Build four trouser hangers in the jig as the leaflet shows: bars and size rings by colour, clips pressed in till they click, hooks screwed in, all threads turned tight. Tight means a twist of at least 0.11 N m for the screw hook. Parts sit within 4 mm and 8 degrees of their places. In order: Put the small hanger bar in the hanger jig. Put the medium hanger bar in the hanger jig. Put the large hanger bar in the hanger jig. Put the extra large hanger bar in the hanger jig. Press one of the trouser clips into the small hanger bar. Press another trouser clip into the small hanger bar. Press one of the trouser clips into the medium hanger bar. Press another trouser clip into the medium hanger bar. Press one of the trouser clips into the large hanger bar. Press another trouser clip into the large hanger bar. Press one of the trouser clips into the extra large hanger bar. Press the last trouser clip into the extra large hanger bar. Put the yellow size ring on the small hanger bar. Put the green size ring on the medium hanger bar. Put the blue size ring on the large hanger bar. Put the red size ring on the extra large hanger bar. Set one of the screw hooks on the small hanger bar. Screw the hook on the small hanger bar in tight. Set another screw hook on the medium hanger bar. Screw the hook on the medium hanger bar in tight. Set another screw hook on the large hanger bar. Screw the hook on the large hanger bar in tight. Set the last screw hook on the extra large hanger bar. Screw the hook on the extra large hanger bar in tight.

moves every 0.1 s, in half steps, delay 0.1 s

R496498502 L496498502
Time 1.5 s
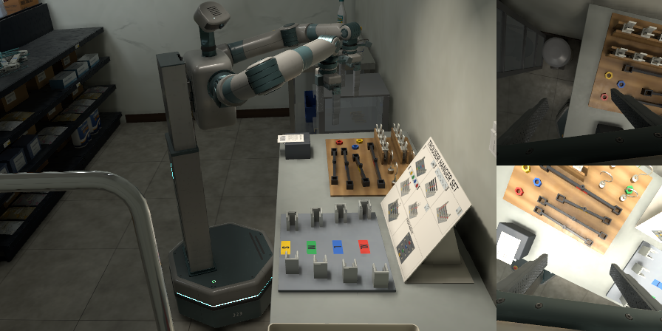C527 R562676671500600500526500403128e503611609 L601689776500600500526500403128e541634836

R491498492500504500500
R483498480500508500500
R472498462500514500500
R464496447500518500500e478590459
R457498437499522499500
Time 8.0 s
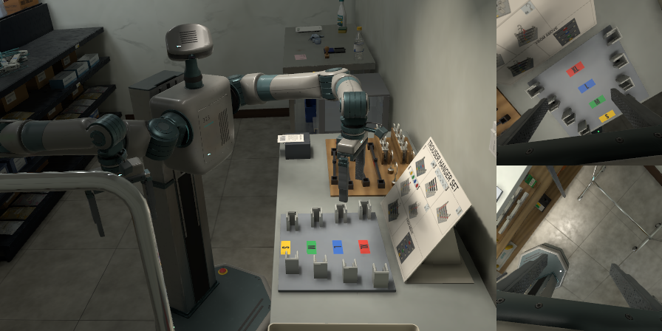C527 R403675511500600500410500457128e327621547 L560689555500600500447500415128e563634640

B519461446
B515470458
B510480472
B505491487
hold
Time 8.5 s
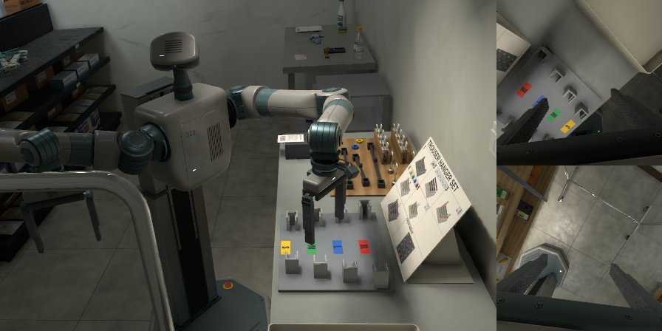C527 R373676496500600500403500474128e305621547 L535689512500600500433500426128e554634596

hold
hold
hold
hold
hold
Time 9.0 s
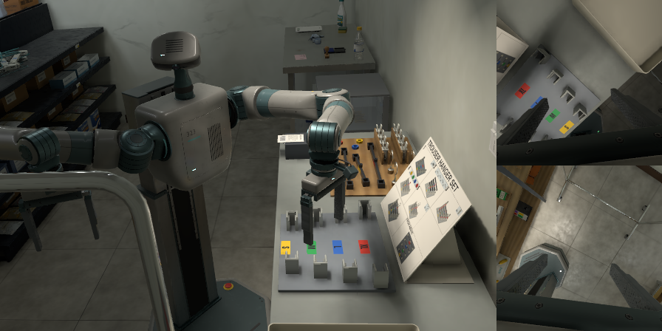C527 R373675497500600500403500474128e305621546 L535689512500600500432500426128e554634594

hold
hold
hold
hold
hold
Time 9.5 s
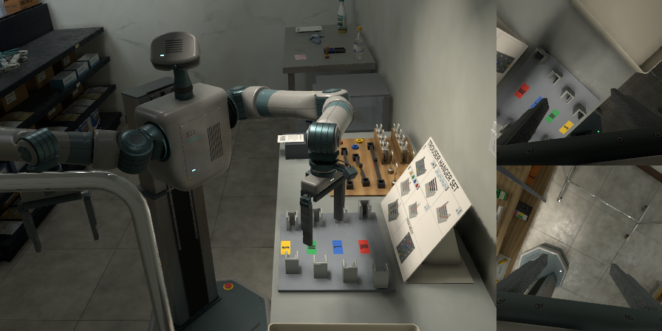C527 R373675497500600500403500474128e305621546 L535689511500600500432500426128e554634594

L505500518500502500460
L514500539500506500460
L527502572500510500460
L537506600500514500460
L544508619500516500460
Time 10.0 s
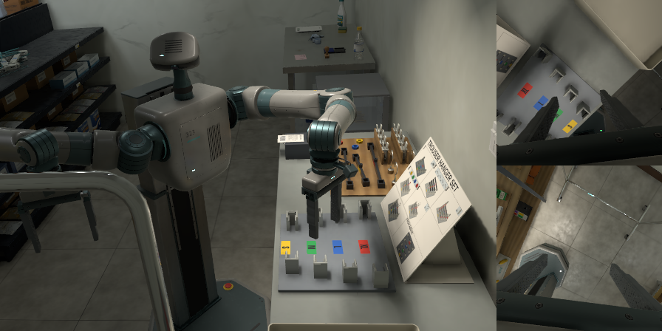C527 R373675497500600500403500474128e305621546 L537689516500600500430500428073e558635599

L545510628501518501479e577510606
L545508630501518501500
L546508632501520501500
L546508632501520501500
L546510632501520501500
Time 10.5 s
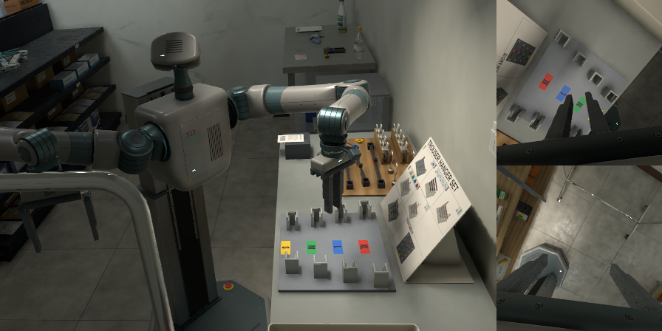C527 R373675497500600500403500474128e305622546 L547691543500600499421500438026e576637622

L548510630503520500500
L549510632503518500500e539514625
L546510632503518500500e532512627
L546510632501518501500e525514632
L546512632501520501500e518518634
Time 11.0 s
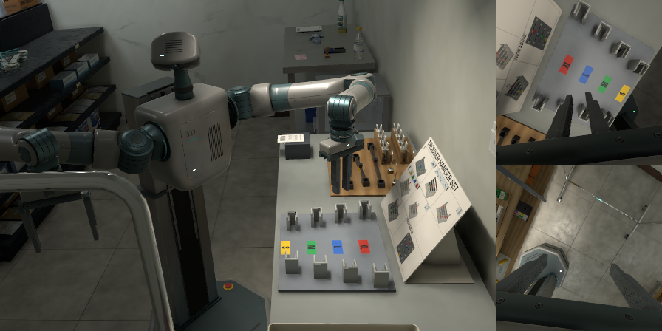C527 R373675497500600500403500474128e305621546 L557693570501600499413500450026e586641650

L548514630501520501500e511522635
L548516630501520501500e502522633
L546518629503518500500e495522632
L546518629503518500500e487518635
L546520629501520499500
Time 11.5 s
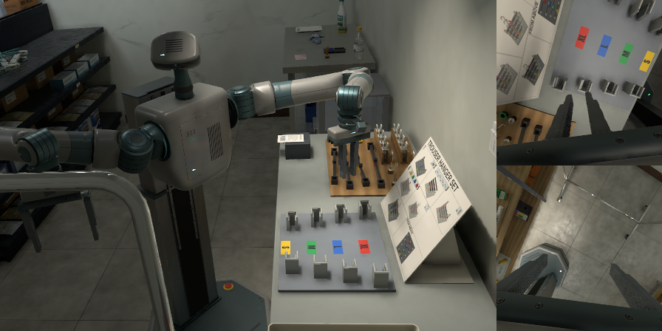C527 R373675497500600500403500474128e305621546 L568697598500600499407500463026e588645680

L546520629500520500500
L545522628500520500500
L545522628501518501500
L546524626503518500500
L546524626501518499500
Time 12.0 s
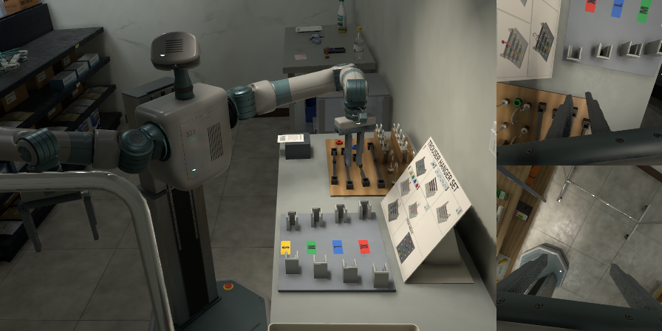C527 R373675497500600500403500474128e305622546 L578702626500600499403500478026e581650710

L545522628501518499500
L545522628501518499500
L545526628501520499500
L546534623501520499500
L543544618500518500500
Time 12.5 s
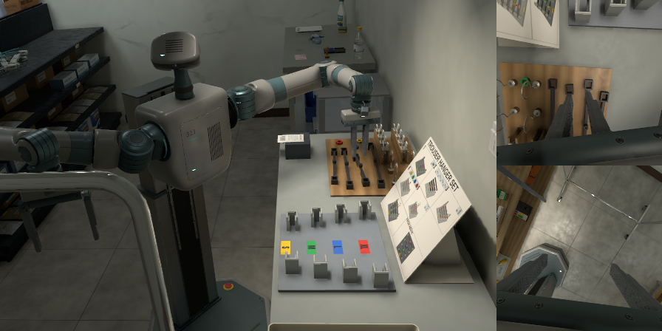C527 R373675497500600500403500474128e305622546 L588707653500600500400500492026e568653735

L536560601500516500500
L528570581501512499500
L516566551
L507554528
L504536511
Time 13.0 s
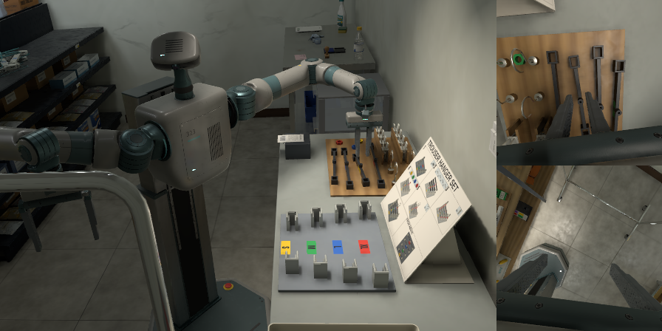C527 R373675497500600500403500474128e305622546 L596720673499600500400499503026e556654748

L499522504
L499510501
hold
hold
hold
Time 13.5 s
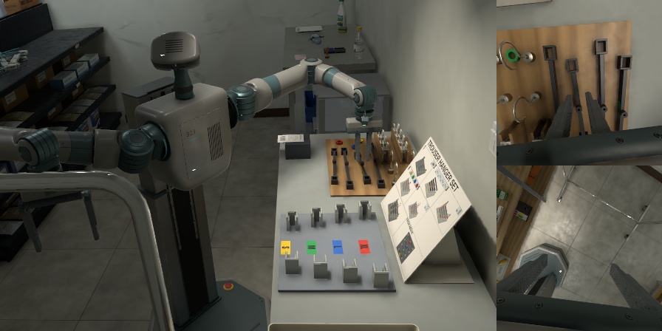C527 R373675497500600500403500474128e305622546 L596726675500600500400500503026e555654749

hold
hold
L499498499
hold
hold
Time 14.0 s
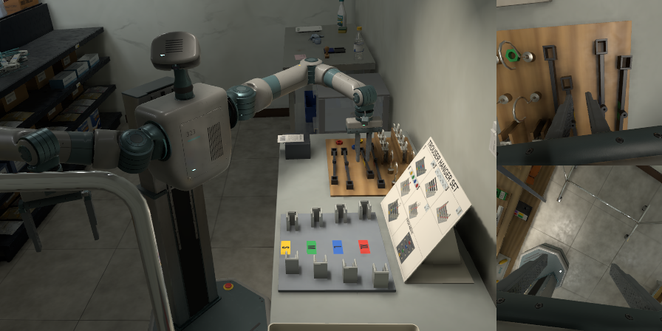C527 R373675497500600500403500474128e305622546 L596726675500600500400500503026e555654749

hold
L505502515
L515506532
L526510555
L532516566
Re500498500 L531530565e476502521
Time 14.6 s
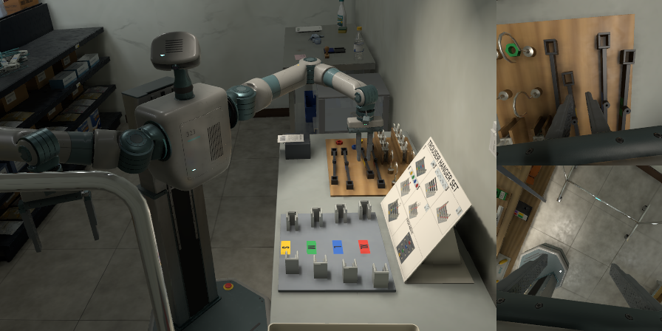C527 R373675497500600500403500474128e305622546 L599727679500600500400500503026e553653750

L523546552
L515554532
L505554515
L502540504
L499526501
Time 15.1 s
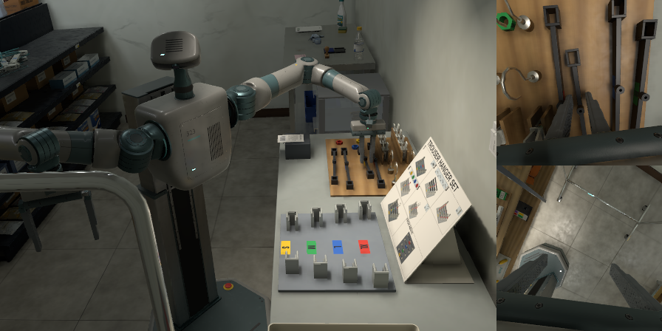C527 R373675497500600500403500474128e305621546 L604736689500600500400500503026e550654753

L497512500
L497504500
hold
L500498500500500500474
hold
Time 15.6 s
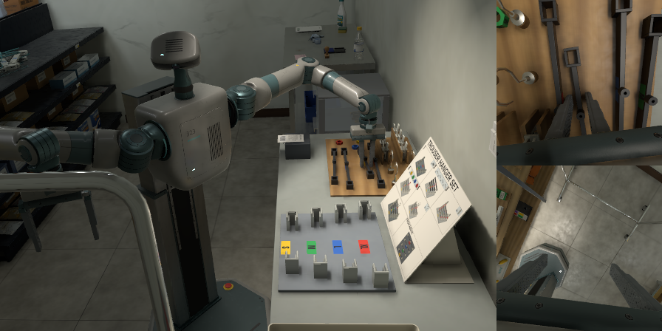C527 R373675497500600500403500474128e305621546 L603740689500600500400500503026e551654753

hold
hold
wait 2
L497484500
L497462500
L497428500
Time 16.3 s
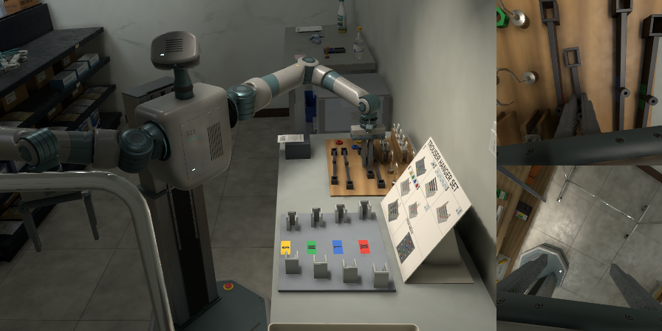C527 R373675497500600500403500474128e305621546 L604739689500600500400500503009e551654752

L494398495
L486384480
L473384458
L459406432500502500500
L446428410
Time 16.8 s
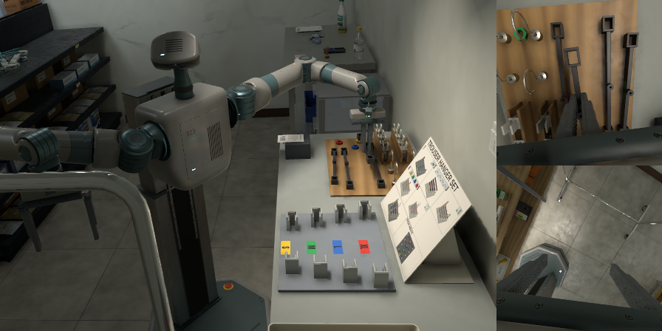C527 R373675497500600500403500474128e305621546 L602719686501600500400501503009e550653753

L436456395500502503500
L432476387500502503500
L431490385
L429496384499502501500
Re501500499 L429498384e566498417
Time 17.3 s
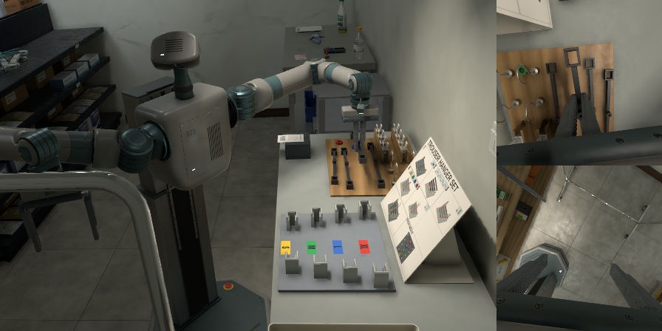C527 R373675497500600500403500474128e305621546 L589710663500600501400500504009e561653742

L429498384499502501500
L431498385
L431498385
L428498385499502501500
L428498385e556494371
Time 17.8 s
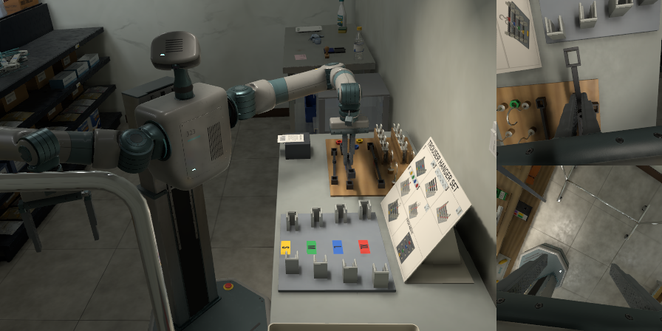C527 R373675497500600500403500474128e305621546 L574710638500600501400500505009e576653722

L425498386e550494365
L425498388499502499500e542494359
L423500391e534494353
L423498391500502500500e527494352
L420498392499502501500e516496349
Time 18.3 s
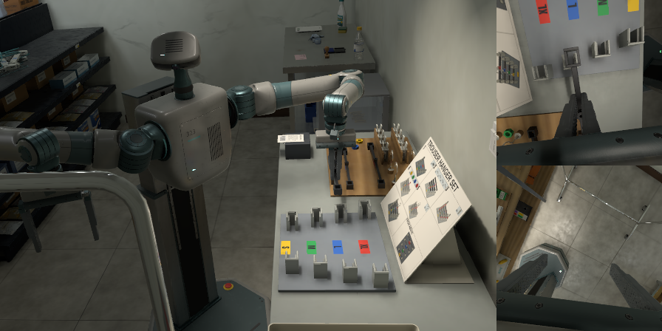C527 R373675497500600500403500474128e305621546 L558710613501600500400501506009e587652691

L420498392e506496348
L418498393499502501500e498496351
L417500394e487494349
L417498394
L417498394497502500500
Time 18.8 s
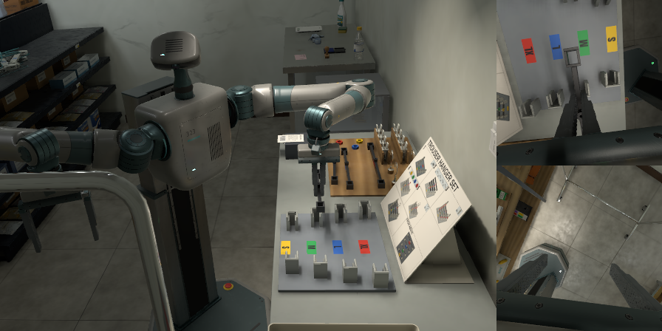C527 R373675497500600500403500474128e305621546 L541710589500600501400500507009e588651658

L419502396
L420508397497502500500
L426520405
L436532419
L454540443
